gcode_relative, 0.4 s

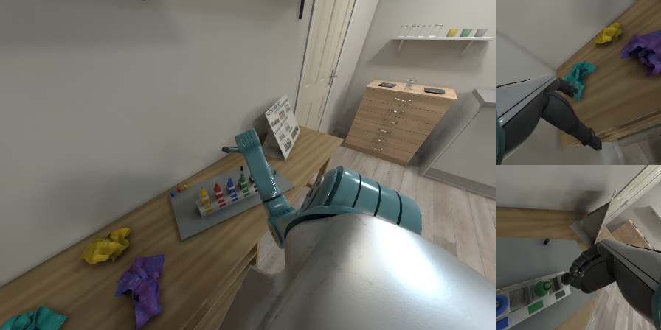R 371 -574 911, 0 0 -100, 13 -99 0, 5, tips 15 36 124, 24 56 125, 6 55 125. L 374 179 914, -6 0 -100, -100 0 6, 96, tips 15 12 123, 21 -106 124, 4 -106 125. Base. Head -60 38. Camera 113 -75 1370, 39 -68 -61, -87 -50 0

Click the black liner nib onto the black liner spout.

T1 G91 G1 X0.0 Y-0.1 Z-3.1 A0.0 B0.0 C0.0 S3.9
T1 M100 (thumb) -0.7 -11.3 3.3
T1 M100 (index) 1.4 6.3 1.8
T1 M100 (middle) 0.3 6.5 2.4
